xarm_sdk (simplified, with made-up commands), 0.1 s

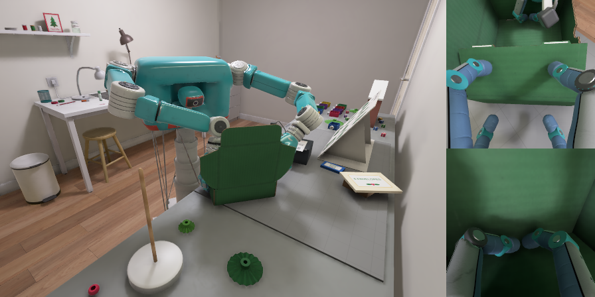R 504 -57 16, 28 -24 -93, 53 -77 35, 9, tips 0 -10 114, 12 0 119, 0 12 119, -11 0 118. L 540 145 86, 0 -71 -70, -83 -39 39, 84, tips 0 48 123, 50 0 123, 0 -50 123, -50 0 123. Base. Camera 1085 -282 464, -82 38 -43, 42 91 2
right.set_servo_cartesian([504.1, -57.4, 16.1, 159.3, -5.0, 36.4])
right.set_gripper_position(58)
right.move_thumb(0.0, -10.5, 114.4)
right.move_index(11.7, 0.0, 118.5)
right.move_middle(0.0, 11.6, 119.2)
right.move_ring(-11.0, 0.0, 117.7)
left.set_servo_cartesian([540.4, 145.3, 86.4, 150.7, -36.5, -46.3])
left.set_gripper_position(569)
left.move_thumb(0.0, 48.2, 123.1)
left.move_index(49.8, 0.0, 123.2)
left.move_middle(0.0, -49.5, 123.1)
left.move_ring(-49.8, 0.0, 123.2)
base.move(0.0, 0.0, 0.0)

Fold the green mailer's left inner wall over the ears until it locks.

right.set_servo_cartesian([504.1, -60.0, 7.9, 158.3, -5.1, 36.7])
right.set_gripper_position(0)
right.move_thumb(0.0, 4.4, 105.6)
right.move_index(-19.3, 0.0, 91.6)
right.move_middle(0.0, -19.5, 90.2)
right.move_ring(18.1, 0.0, 92.7)
left.set_servo_cartesian([538.6, 130.3, 87.3, 148.7, -32.5, -46.7])
left.set_gripper_position(600)
left.move_thumb(0.0, 53.0, 123.5)
left.move_index(50.3, 0.0, 123.2)
left.move_middle(0.0, -49.2, 123.1)
left.move_ring(-49.5, 0.0, 123.2)
